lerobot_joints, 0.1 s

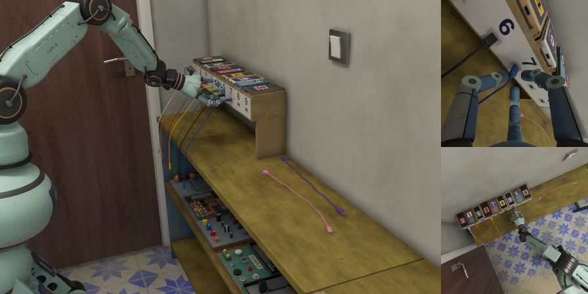R joints -25 46 90 58 -38 24, 704 206 953, 88 -14 -46, 8 -91 42, 25, tips 0 -20 146, 18 10 146, -17 10 146. Torso joints 277. Base. Camera -13 -1392 1460, 38 85 -37, 90 -43 -5
{"j1.pos": -25.1, "j2.pos": 45.7, "j3.pos": 89.6, "j4.pos": 58.1, "j5.pos": -37.7, "j6.pos": 23.9, "grip.pos": 18, "thumb_x.pos": 0.0, "thumb_y.pos": -20.5, "thumb_z.pos": 146.3, "index_x.pos": 18.2, "index_y.pos": 10.4, "index_z.pos": 146.4, "middle_x.pos": -17.5, "middle_y.pos": 10.2, "middle_z.pos": 146.2, "t1.pos": 276.8, "forward.pos": 0.0, "left.pos": 0.0, "turn_left.pos": 0.0}

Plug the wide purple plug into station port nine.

{"j1.pos": -26.3, "j2.pos": 40.9, "j3.pos": 95.3, "j4.pos": 58.6, "j5.pos": -38.8, "j6.pos": 24.4, "grip.pos": 17, "thumb_x.pos": 0.0, "thumb_y.pos": -19.5, "thumb_z.pos": 146.3, "index_x.pos": 18.1, "index_y.pos": 10.4, "index_z.pos": 146.4, "middle_x.pos": -17.4, "middle_y.pos": 10.3, "middle_z.pos": 146.3, "t1.pos": 276.8, "forward.pos": 0.0, "left.pos": -0.1, "turn_left.pos": 0.0}
